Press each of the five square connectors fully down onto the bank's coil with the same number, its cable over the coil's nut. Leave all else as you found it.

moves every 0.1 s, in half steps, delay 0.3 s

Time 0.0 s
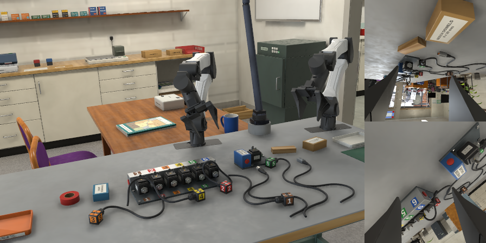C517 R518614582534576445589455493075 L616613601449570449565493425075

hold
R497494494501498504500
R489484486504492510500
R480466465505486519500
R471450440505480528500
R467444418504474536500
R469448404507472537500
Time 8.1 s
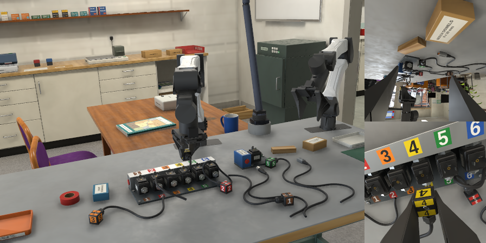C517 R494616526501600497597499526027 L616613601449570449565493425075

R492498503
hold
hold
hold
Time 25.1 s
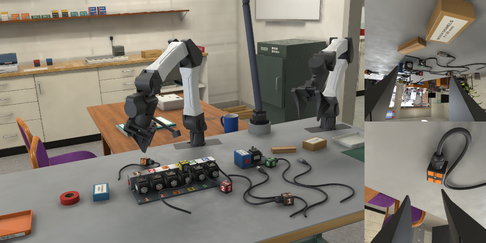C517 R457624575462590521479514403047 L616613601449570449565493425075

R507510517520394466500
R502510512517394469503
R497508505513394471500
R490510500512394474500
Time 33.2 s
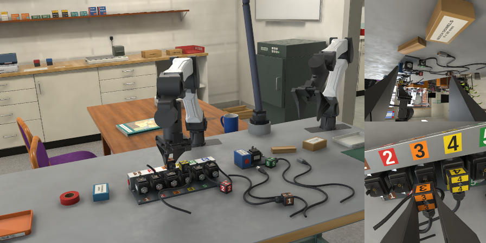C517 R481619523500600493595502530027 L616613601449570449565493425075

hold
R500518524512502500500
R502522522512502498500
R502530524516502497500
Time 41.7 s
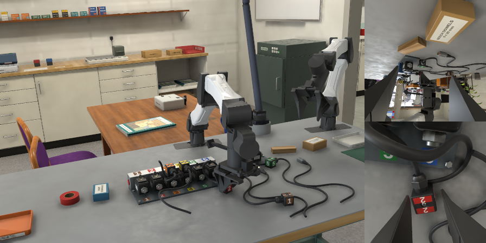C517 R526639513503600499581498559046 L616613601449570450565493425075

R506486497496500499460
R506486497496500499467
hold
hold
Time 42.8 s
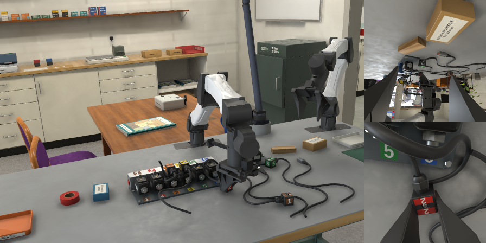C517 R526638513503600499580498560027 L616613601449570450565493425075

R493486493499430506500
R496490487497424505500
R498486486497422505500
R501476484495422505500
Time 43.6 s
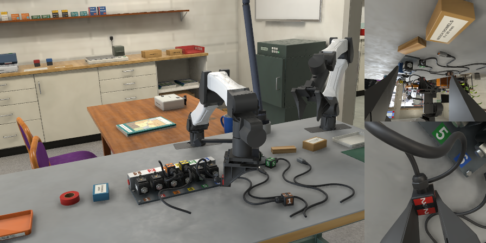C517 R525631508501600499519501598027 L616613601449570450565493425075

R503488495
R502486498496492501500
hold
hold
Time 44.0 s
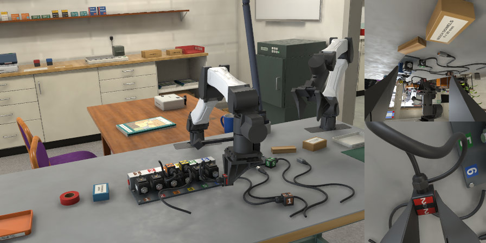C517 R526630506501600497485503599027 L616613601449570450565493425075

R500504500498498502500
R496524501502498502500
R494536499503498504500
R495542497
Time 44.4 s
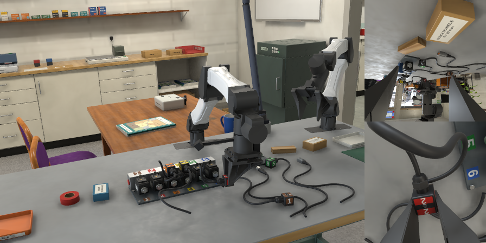C517 R526630506501600498482502598027 L616613601449570450565493425075

R492552499
R492554501505496503500
R492546501
R492534499
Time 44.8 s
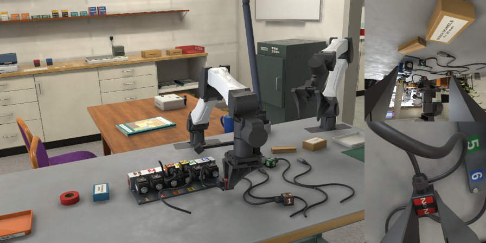C517 R525634506500600497482503598027 L616613601449570449565493425075

hold
R492520501
hold
R490520502
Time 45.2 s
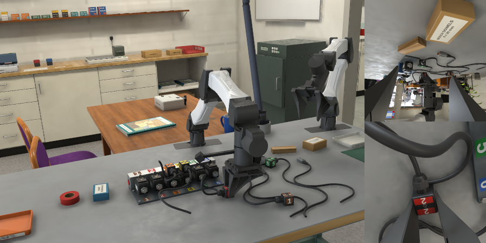C517 R525640506500600498480502598027 L616613601449570450565493425075

R490520502502500502517
hold
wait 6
R492512499
R494490499500500502500
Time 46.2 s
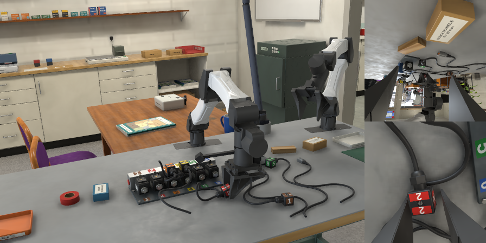C517 R525640506500600498480502598044 L616613601449570450565493425075

R495458497
R499418492494502501500
R502388489490504500500
R492388499487516498500
R483396507487532498500
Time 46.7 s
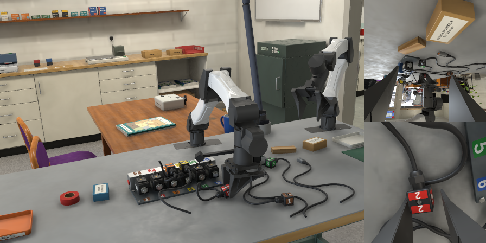C517 R525638507500600500480500598044 L616613601449570450565493425075

R481420518489552498500
R479444520491572495503
R478476524495590495500
R480500526499602496500
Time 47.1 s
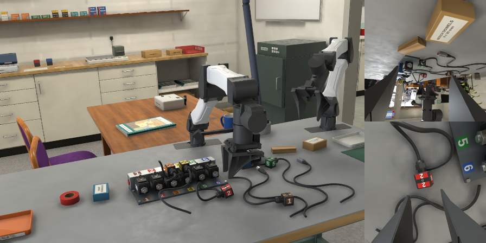C517 R525619507500600494494506600044 L616613601449570449565493425075

R487510529501606496500
R492514526501608496500
R498516521501608496500
R503518516503610495503
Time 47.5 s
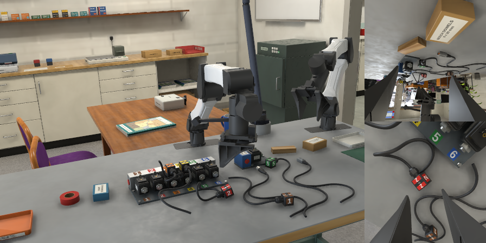C517 R522616510500600491542508590047 L616613601449570450565493425075

R505520507503610495500
R508520499501610496500
R507516495501608496500
R506516487499608496500
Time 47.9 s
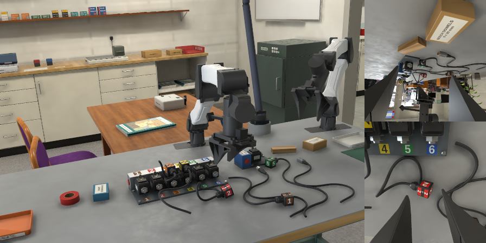C517 R523617514499600491591505541050 L616613601449570450565493425075

R504518479499610496500
R503520473499610496503
R497526472502606498500
R491530473504602497500
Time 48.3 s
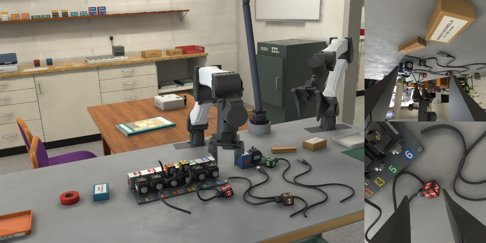C517 R525619513497600491596500472050 L616613601449570449565493425075

R489526473502590498500
R488522476500574498500
R489522482498552500500
R490522488496532501500
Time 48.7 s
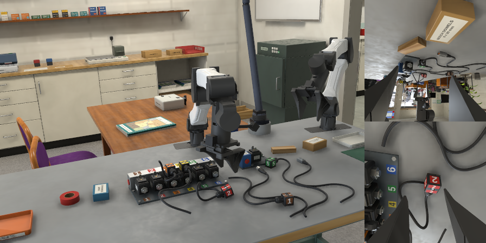C517 R526621508495600493555497417053 L616613601449570450565493425075

R493516493
R493504495
hold
hold
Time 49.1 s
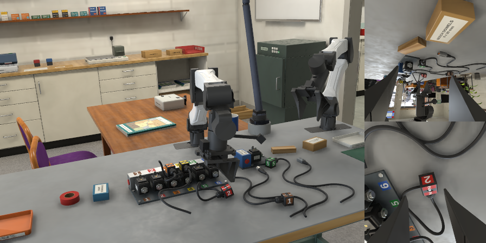C517 R526626505494600496521497402053 L616613601449570450565493425075

R491484495
hold
R493486495496502499500
R493496497501502492500
R493508497507500483500
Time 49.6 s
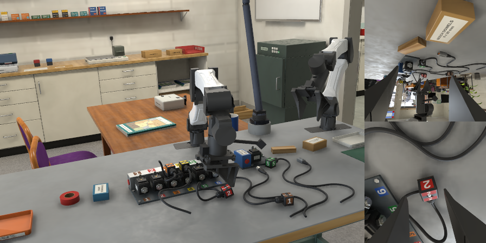C517 R526629505495600496520497402053 L616613601449570450565493425075

R489514494511500468500
R486522490512500461495
R489532496509500468500
R498540500507500481500
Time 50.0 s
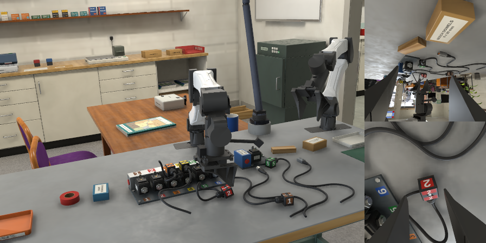C517 R525629505502600498519497402053 L616613601449570450565493425075

R509528503503500491500
R511518504499500496460
R507510505500500498460
R505498503500500498471
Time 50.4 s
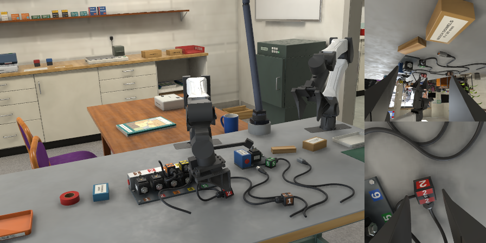C517 R524632503519598500519497402048 L616613601449570450565493425075

R504498501
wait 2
R502472498496500499500
R499444496491500497500
R501414496485500497500
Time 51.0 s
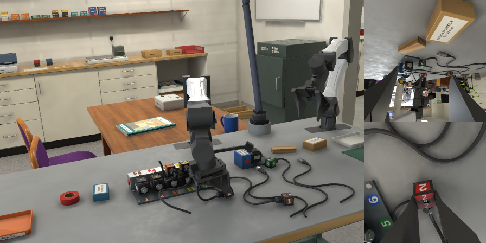C517 R525634504520598501519497402027 L616613601449570450565493425075

R499390496479498498500
R494378499474492503500
R489382506473480507500
R483408521474464515500
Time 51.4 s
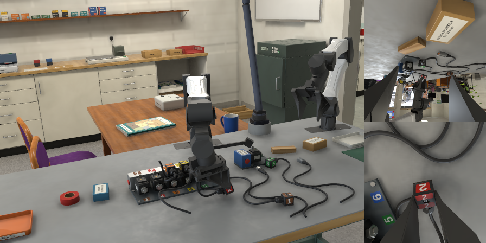C517 R524630504521598499518495402027 L616613601449570449565493425075

R478432534477448522500
R466444538479440530500
R460448537477436532500
R447452534479436532500
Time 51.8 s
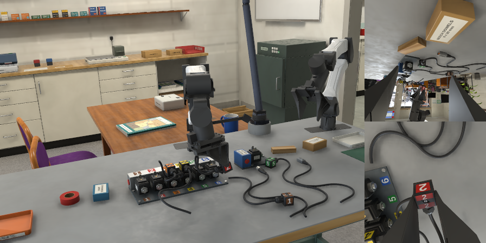C517 R523611506516598487535482408027 L616613601449570450565493425075

R436458528483436529500
R427474511486432525500
R414490499489432518500
R399494489487430517500
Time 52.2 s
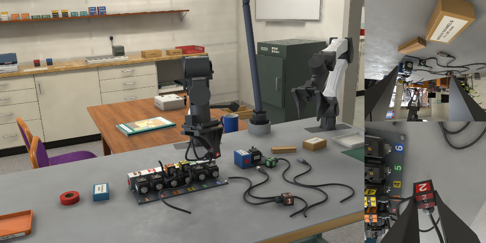C517 R515605511505598480568482429027 L616613601449570449565493425075

R392498486487430517500
R392506486489430516500
R396512488490430514500
R407528492498438511500
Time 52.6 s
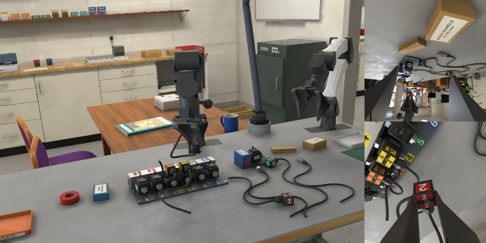C517 R500602513502597475594490468027 L616613602449570450565493425075

R419544502507448505500
R438564515516464499500
R454574528521478494500
R469552532515488495500
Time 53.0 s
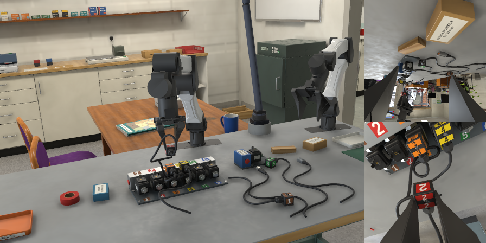C517 R481604513505596472599499512027 L616613601449570450565493425075

R477528528508494497500
R485512521
R491498516
hold
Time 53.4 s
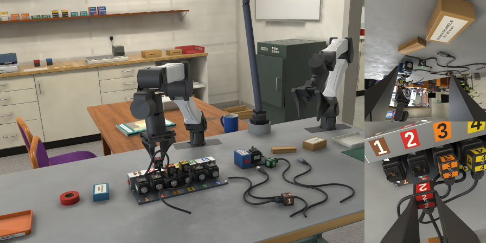C517 R471615517510598484595496530027 L616613601449570450565493425075

R494482501494500501500
R496484499
hold
hold
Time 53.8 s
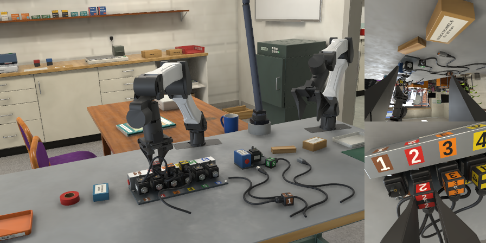C517 R470618520511598486595494530027 L616613601449570450565493425075

R497488496494498501500
R499492494492496501500
R499498496
R500502498
R500508498498498500500
R498518498502498498500
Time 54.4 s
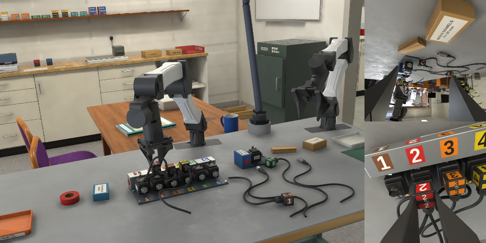C517 R470619519511598486595494532027 L616613601449570450565493425075

R498518498
R502518498
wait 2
R501522492
R500524486500496498500
R497524482
R497526480498498498500
R494522479496498499500
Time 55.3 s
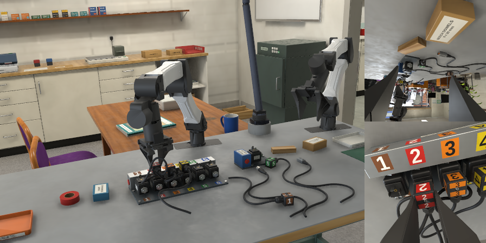C517 R471620519511598485595495532027 L616613601449570450565493425075

R496522476
R501526484498496498500
R501530492504498497500
R501530494
R501530494
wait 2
R505552507510498496500
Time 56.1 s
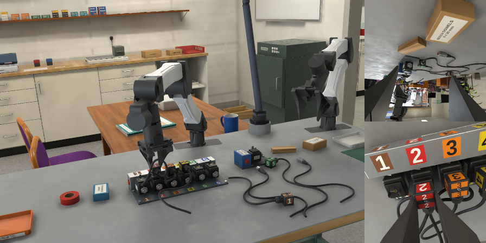C517 R470621519511598486594494533027 L616613601449570450565493425075

R507576519517500495500
R509604531527500491500
R515634542534500488500
R523656551542498485500
R524660557546498484500
R517618542534498488500
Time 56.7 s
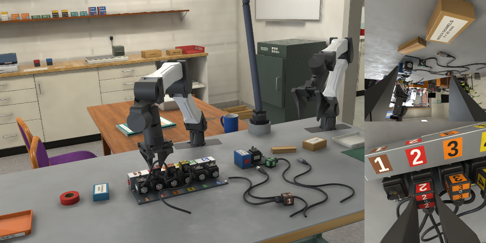C517 R470623519511598486595494532027 L616613601449570450565493425075

R512570522519500493500
R508524509508500497500
R504488499498500500500
R501472496492500503500
R499466494
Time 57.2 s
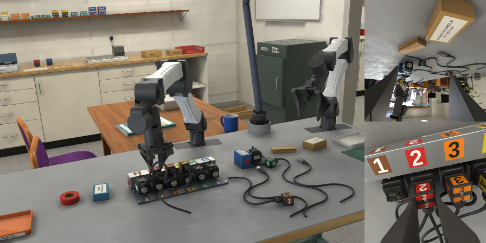C517 R470624519510598486594495532027 L616613601449570450565493425075

R500480498494500501500
R502496502498500500500
R504498501500500500500
hold
R502498502
hold
R504498501500500500517
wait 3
R502496502
R504488499
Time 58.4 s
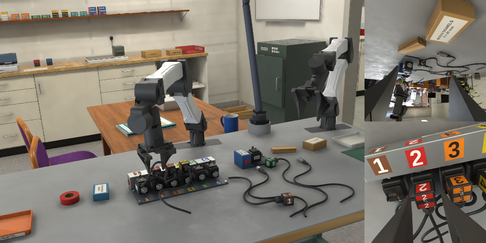C517 R470623519510598485594495532044 L616613601449570450565493425075

R504468497498500500500
R503422495489500506500
R503388493479500510500
R512382490471502511500
R527396479466502512500
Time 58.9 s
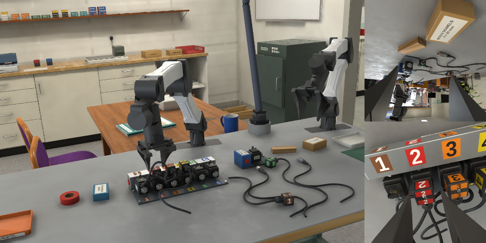C517 R471617519509598483594496533044 L616613601449570450565493425075

R547426465469504509500
R563460454477504506503
R577502444486506502500
R591530437492508499500
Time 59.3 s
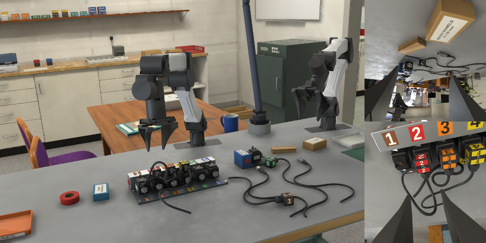C517 R473602516504595469595507531044 L616613601449570450565493425075

R601544440495510497500
R608552446497510496500
R613552452497508496500
R618552455497508494503
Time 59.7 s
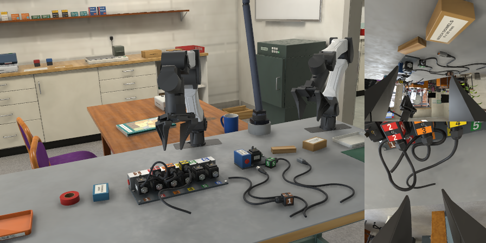C517 R489602505502591459596510527047 L616613601449570450565493425075

R623554462499508494500
R628554465497508494500
R633550469495508493500
R635546472492508491500
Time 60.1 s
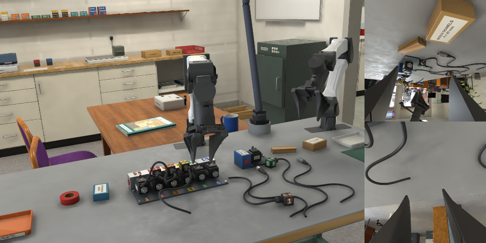C517 R510610496503590456598507521050 L616613601449570450565493425075

R637542480492508491500
R637542484492508491503
R630542491494506491500
R619540495495506493500
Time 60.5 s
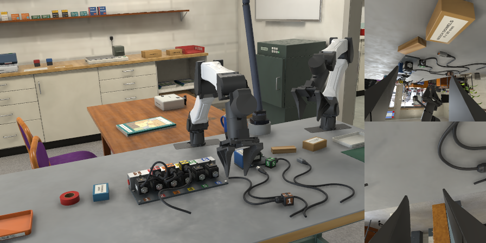C517 R534619492506589454599502516050 L616613601449570450565493425075

R596536501495506493500
R576528505
R556522504497502496500
R535524504
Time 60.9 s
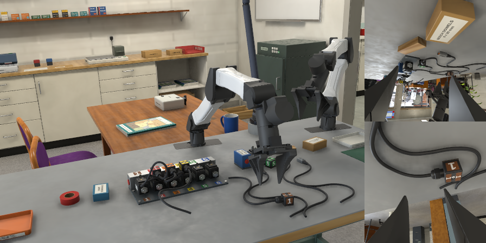C517 R557625491509586450599497512053 L616613601449570450565493425075

R520520500500502500500
R512512498
hold
hold
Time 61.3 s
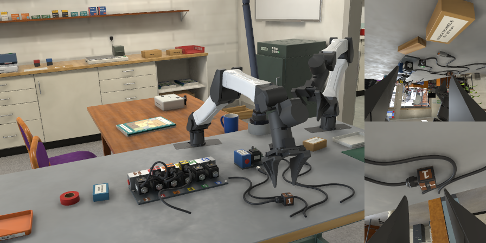C517 R566627492511585449599494511053 L616613601449570450565493425075

R506520499502500500500
R506530501504498499493
R508540501504496501500
R509546503504496501497
R504546501
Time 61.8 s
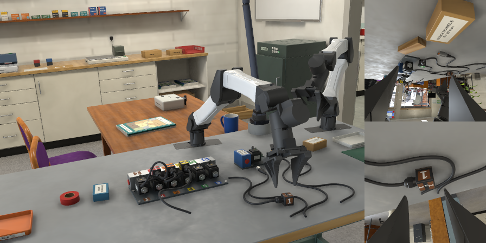C517 R566627492511585449599494510053 L616613601449570450565493425075

R505540503
hold
hold
hold
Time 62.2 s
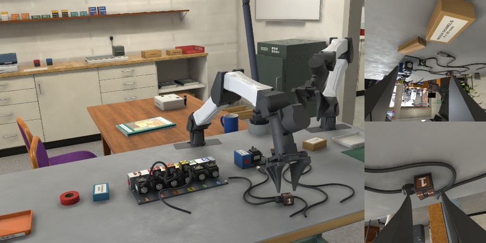C517 R567632491511585449599493511044 L616613601449570450565493425075

R505510503500498500496
R505498503498498498460
R503496506498498498460
hold
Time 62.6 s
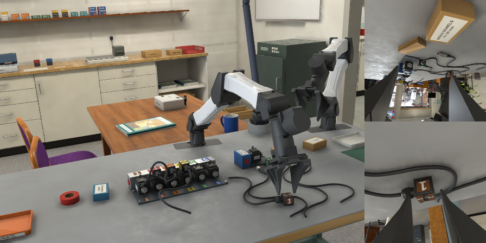C517 R567633491511585449599494511044 L616613601449570450565493425075

hold
hold
hold
R496488501502496502500
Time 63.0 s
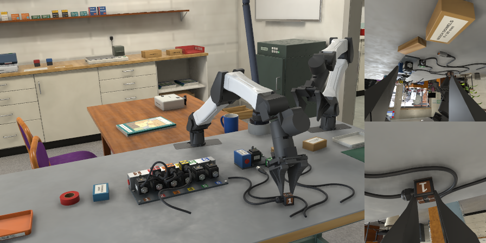C517 R567633491512585448599493511027 L616613601449570450565493425075

R489476498502494502500
R487450498502484502500
R480434500500476502500
R465438510501460504500
R453450520503446504500
